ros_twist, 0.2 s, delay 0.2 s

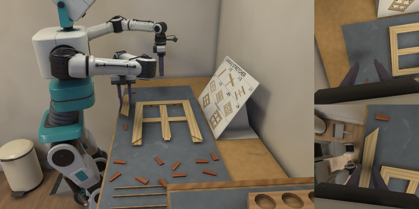R 295 49 40, 0 0 -100, 98 -21 0, 39. L 540 160 153, 0 0 -100, -23 -97 0, 58. Base. Camera 162 -1144 613, 23 86 -45, 96 -27 -3

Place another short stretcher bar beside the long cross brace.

right_twist: {linear: {x: 0.012, y: -0.051, z: 0.091}, angular: {x: 0.01, y: -0.01, z: -0.20}}
right_gripper: {position: 0.000}
left_twist: {linear: {x: 0.000, y: 0.000, z: 0.000}, angular: {x: 0.00, y: 0.00, z: 0.00}}
left_gripper: {position: 0.058}
cmd_vel: {linear: {x: 0.000, y: 0.000}, angular: {z: 0.00}}
